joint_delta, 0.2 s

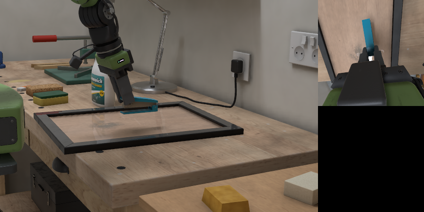R joints -32 48 1 106 11 9 27, 446 211 94, 34 1 -94, 4 -100 0, 20. Torso joints 332. Camera -89 -973 369, 46 86 -22, 88 -47 2

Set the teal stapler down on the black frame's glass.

R461553511410525539527496
